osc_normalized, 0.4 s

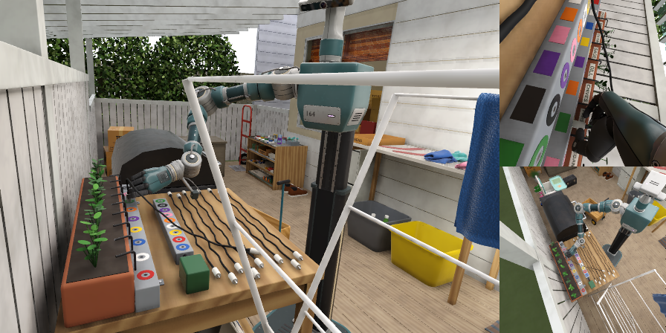R 579 -376 69, 59 -67 -45, 79 60 14, 11, tips 18 28 107, 17 65 108, 7 42 73, -10 40 63, -21 39 59. Base. Camera 1053 484 421, -76 -61 -25, -64 77 6

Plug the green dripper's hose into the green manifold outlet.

[-0.142, 0.247, 0.372, 0.190, 0.144, 0.006, 0.79, -0.010, 0.013, -0.001, 0.002, -0.008, -0.004, 0.000, 0.000, 0.000, 0.000, -0.001, 0.010, 0.000, 0.000, 0.000, 0.000, 0.000, 0.000]
